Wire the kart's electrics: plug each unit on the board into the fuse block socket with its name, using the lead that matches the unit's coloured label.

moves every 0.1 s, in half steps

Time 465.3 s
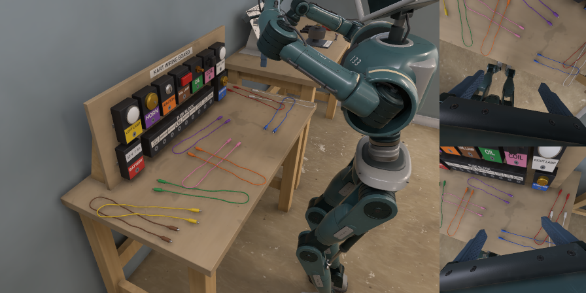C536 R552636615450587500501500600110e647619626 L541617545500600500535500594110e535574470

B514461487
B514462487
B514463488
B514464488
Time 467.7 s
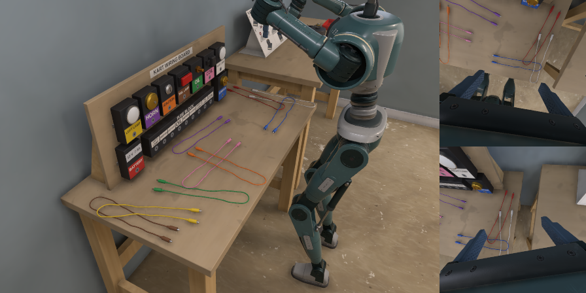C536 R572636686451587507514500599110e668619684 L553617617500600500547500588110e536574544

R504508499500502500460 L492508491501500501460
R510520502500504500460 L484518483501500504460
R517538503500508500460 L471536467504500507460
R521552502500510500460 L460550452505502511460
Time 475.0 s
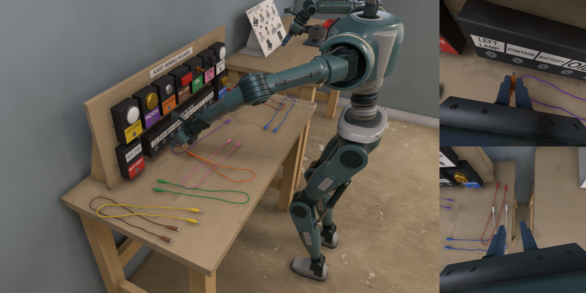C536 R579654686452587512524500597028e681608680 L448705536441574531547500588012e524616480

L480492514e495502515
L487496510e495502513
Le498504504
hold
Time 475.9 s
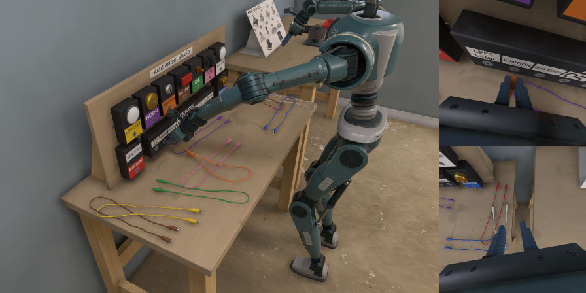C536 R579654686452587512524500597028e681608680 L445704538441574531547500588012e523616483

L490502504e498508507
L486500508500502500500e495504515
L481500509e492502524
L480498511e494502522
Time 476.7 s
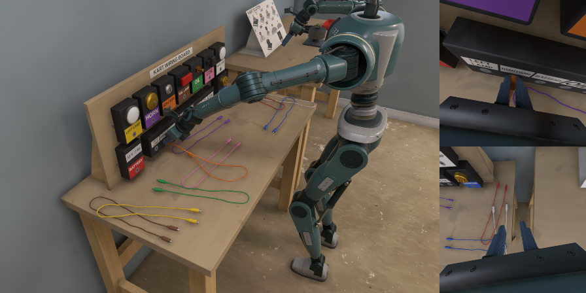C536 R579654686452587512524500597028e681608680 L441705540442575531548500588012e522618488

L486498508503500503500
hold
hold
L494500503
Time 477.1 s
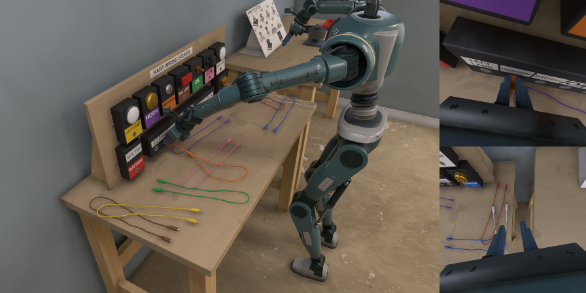C536 R580653686451587512524500597028e681608680 L441705540442575531548500588012e522618488

L504500499
hold
L504498499
hold
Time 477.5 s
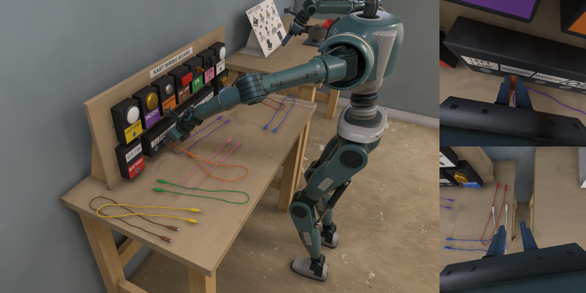C536 R579654686452587512524500597028e681608680 L441705540441574532547500588012e522619486

hold
L504498499500500500516
hold
hold
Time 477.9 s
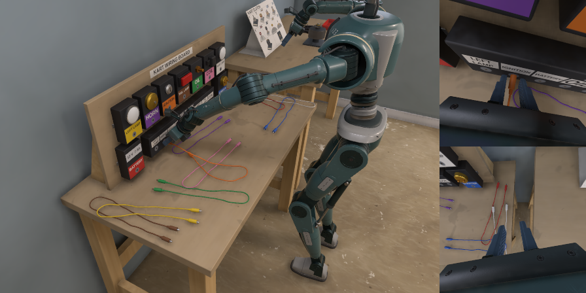C536 R579654686452587512524500597028e681608680 L442704539441574532547500588028e522619486

hold
hold
L504496499
L510488493
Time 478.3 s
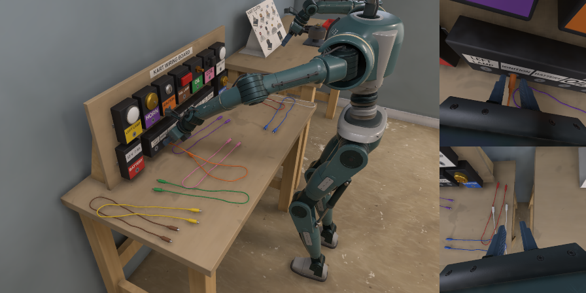C536 R579654686452587512524500597028e681608680 L442704539441574532547500588028e522618485

L518480481
L524474467500498500500
L526474443500496500500
L524480423500492500500
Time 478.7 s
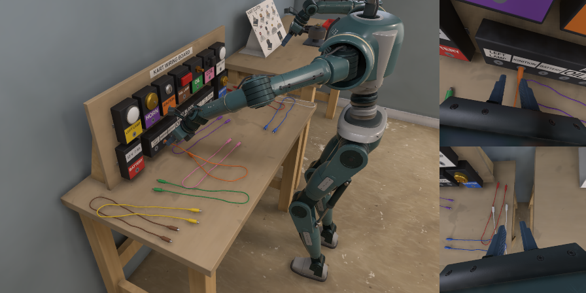C536 R579654686452587512524500597028e681608680 L447699530440574530546500589028e526615475

L519492400501490499500
L515502387501490499500
L513512380500490500500
L512520384500490500500
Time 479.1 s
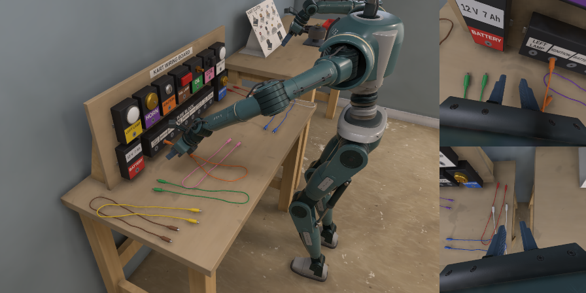C536 R579654686452587512524500597028e681608680 L449699507438574526539500592028e534614462

L507528400500490500500
L502534418500492500500
L497538448499494499500
L492536471
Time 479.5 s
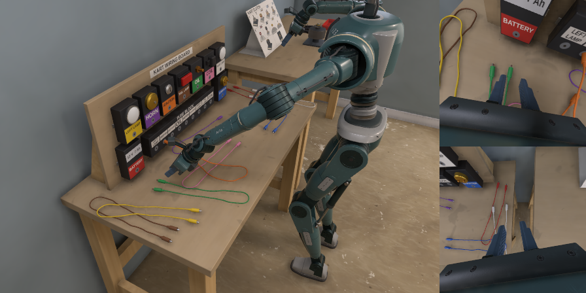C536 R579654686452587512524500597028e681608680 L449707492437575523534500594028e536615459

L493528493
L493520498
hold
hold
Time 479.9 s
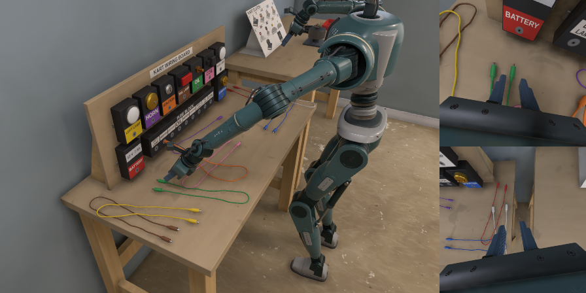C536 R579654686452587512524500597028e681608680 L448710491437575523534500594028e534617462

L500500500
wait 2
L494506503
L490512504
L483516505500500503500
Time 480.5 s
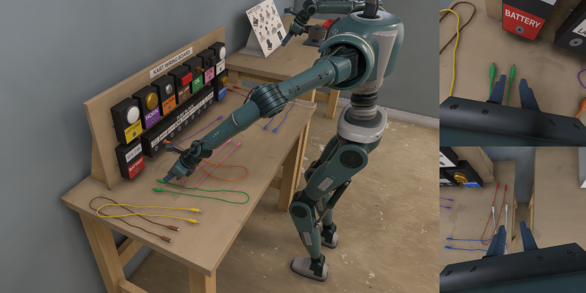C536 R579654686452587512524500597028e681608680 L447712492437575523534500594028e532617465

L477520508
L477522505
L477516508
L480514505
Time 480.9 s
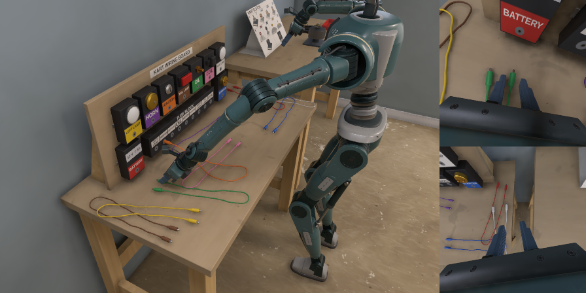C536 R579654686452587512524500597028e681608680 L442716494437574523534500594028e527618474

L484516504
L489514502
L493510504
L497504503
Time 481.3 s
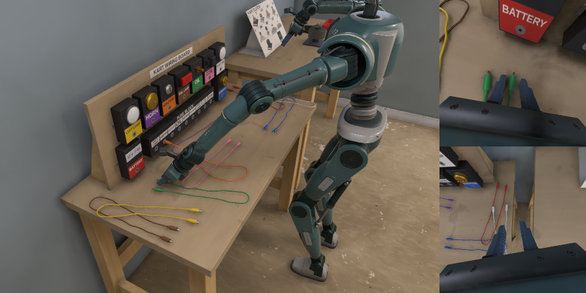C536 R579654686452587512524500597028e681608680 L440719494437574523533500594028e525622479

hold
hold
L499500499499500501472
hold
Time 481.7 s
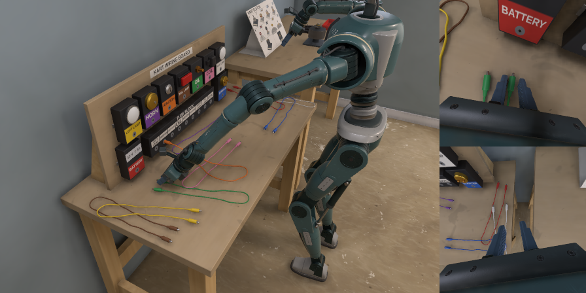C536 R579654686452587512524500597028e681608680 L440719494437574522534500594018e525622479

L500500500500500500500
hold
hold
hold
L500494500
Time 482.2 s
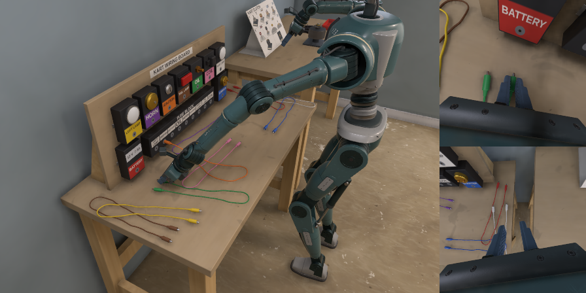C536 R579654686452587512524500597028e681608680 L440719494437574522534500594011e525622479

L500484500
L503468503
L507458510
L516452529500502500500
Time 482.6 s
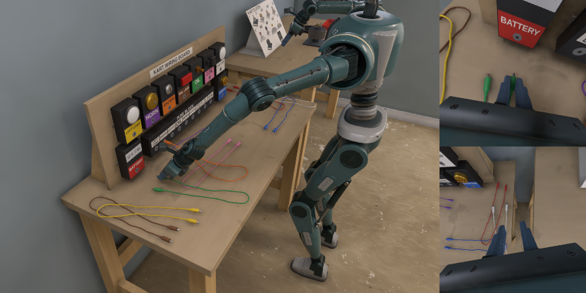C536 R579654686452587512524500597028e681608680 L441713495437574522533500594011e526617475

L525452547501504499500
L535452569501506499500e531486449
L543456586500508500500e527492461
L545458595500506500500
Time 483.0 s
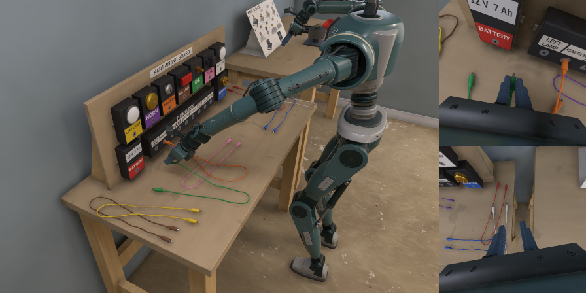C536 R579654686452587512524500597028e681608680 L448703508438574525537500593011e532614465

L547464596500506500500
L547476599500508500500
L548490600500508500500
L549504602501508499500
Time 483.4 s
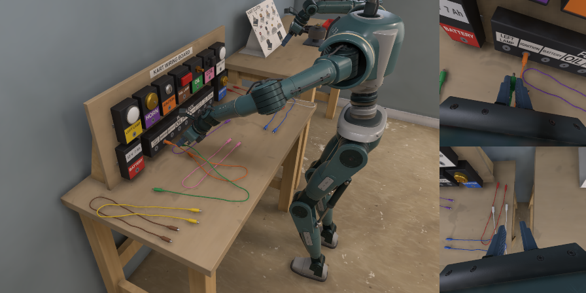C536 R579654686452587512524500597028e681607680 L458697528439574528542501591011e532615465

L549516602501508499500e476518539
L544520599500508500500e473518547
L535522593500506500500e474522552
L515522580500504500500e476522556
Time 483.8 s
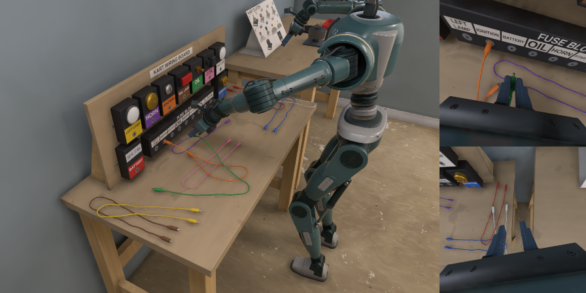C536 R579654686452587512524500597028e681608680 L468700549440574531546500589011e527619474

L492522562500504500500
L476518545
L469512529
L474506516
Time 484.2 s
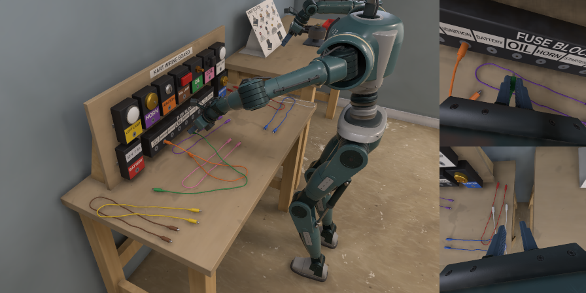C536 R579654686452587512524500597028e681608680 L464704559441574532548500588011e523622484

L481502509
hold
hold
L500500500
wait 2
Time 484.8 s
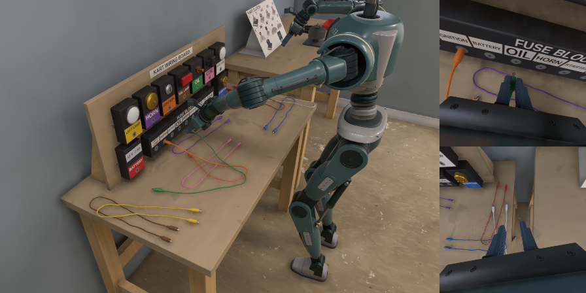C536 R579654686452587512524500597028e681608680 L462705560441574532548500588011e523622486

L496500501
L491498503
L487496507
L483496508
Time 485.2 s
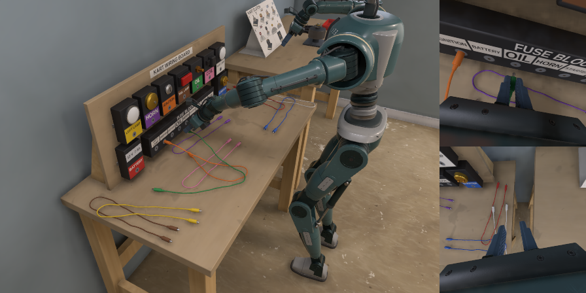C536 R579654686452587512524500597028e681608680 L460704561441574532548500588011e522622488

L481498509499500499500
L481498509
L481498509e492492524
L481500509
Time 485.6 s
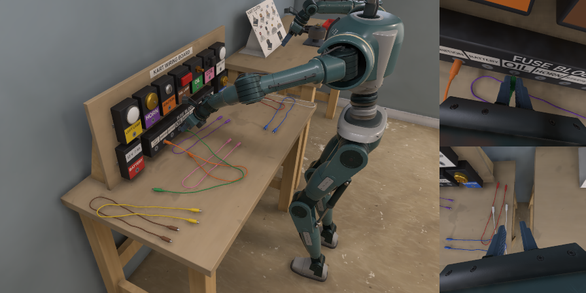C536 R579654686452587512524500597028e681608680 L456704563442575532548500588012e521621492

L483500511
L481498509
L480498511
L478498512
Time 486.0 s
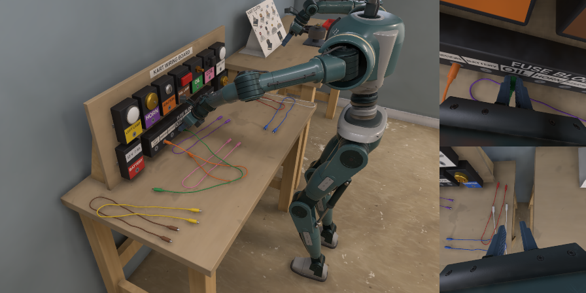C536 R579654686452587512524500597028e681608680 L455704564443576531548500588011e520621495

L481498509503500503500
L486498508
hold
hold
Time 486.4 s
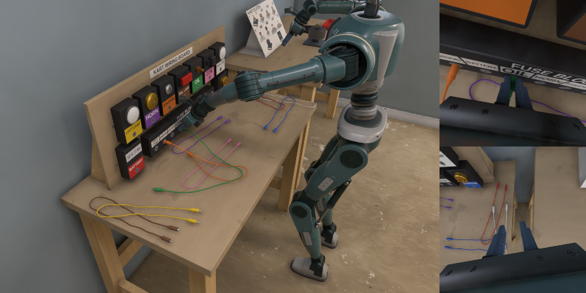C536 R580653686452587512524500597028e681608680 L454704564443576531548500588011e520621495

hold
hold
hold
hold
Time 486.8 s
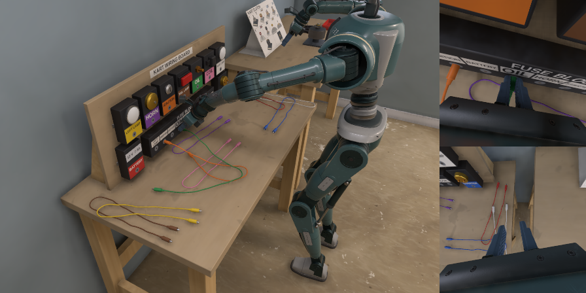C536 R580653686452587512524500597028e681608680 L454704564443576531548500588011e520621495

hold
L494498503
L503498500
L504498499
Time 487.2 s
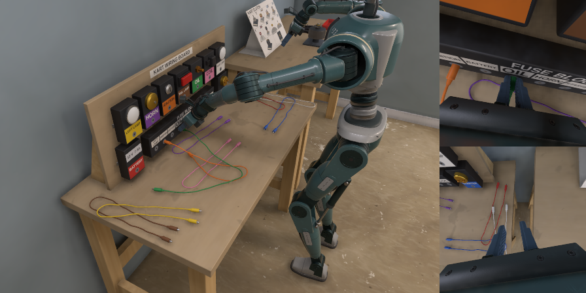C536 R579654686452587512524500597028e681608680 L454704564442575532548500588011e521621494

hold
hold
hold
L504498499500502500517
hold
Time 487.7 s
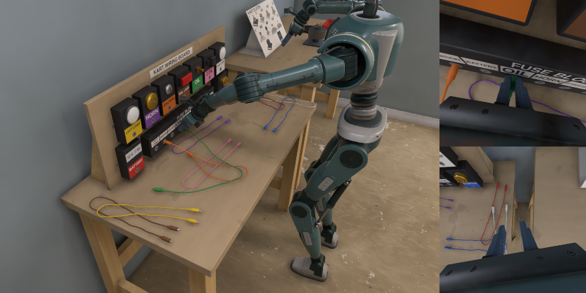C536 R579654686452587512524500597028e681608680 L454704564442575532548500588016e521621494

L503498497500500500500
hold
hold
L506496497
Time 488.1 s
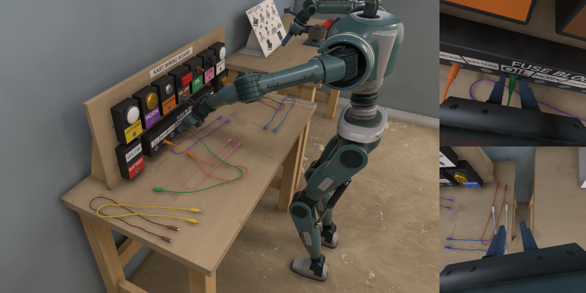C536 R579654686452587512524500597028e681608680 L455704564442575532548500588028e521621493

L513488496
L521478499500506500500
L532472508500516500500
L544476527500534500500
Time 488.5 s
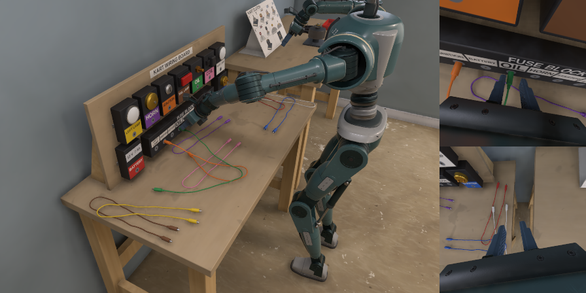C536 R579654686452587512524500597028e681608680 L459700564443575535552500585028e521619489

L550482544500548500500e496464498
L544490549501550499500
L535496546501544499500
L531502542499540499500
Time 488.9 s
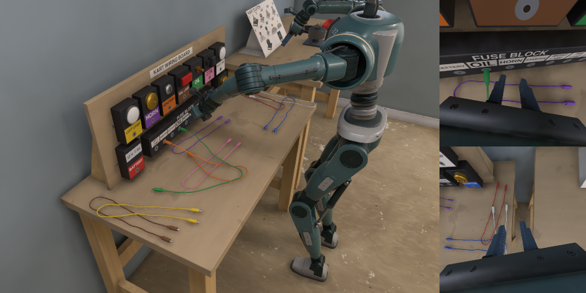C536 R579654686452587512524500597028e681608680 L469697573458574552577500563028e520612491

L531502542499538499500
L521500540500530503500e493480542
L513502526501520501500e505546476
L515506508500516497500e510570449
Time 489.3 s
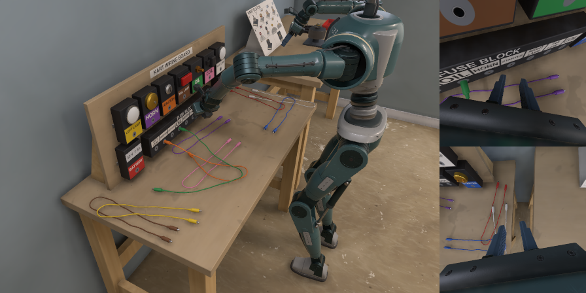C536 R579654686452587512524500597028e681608680 L474698581469574560589500546028e519609497

L513502505500516497500e509550466
L514500515500516500500e506534486
L514502517500516500500
L512502513500516500500
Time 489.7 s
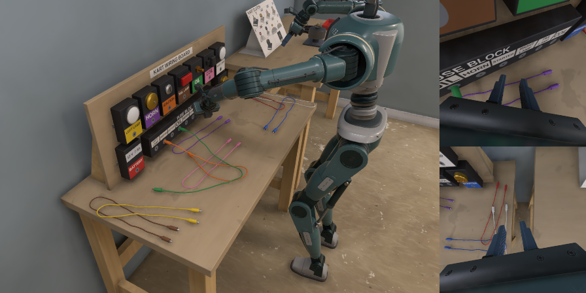C536 R579654686452587512524500597028e681608680 L476698583477574563593500535028e520618492

L512502513500516500500
L512502516500516500500
L512502516500514500500e504526502
L512502516500514500500e504526504
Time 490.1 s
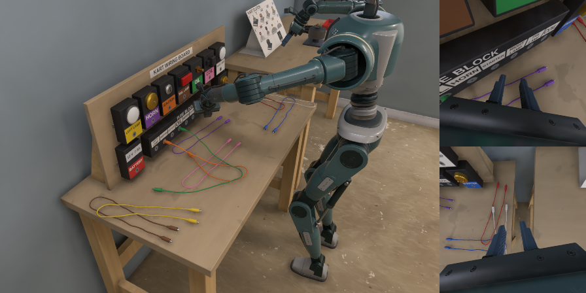C536 R579654686452587512524500597028e681608680 L479698586483574565597500525028e521623492

L523508528500528500500e505536514
L544512552500554500500
L557520567500568500500
L555526567501566499500
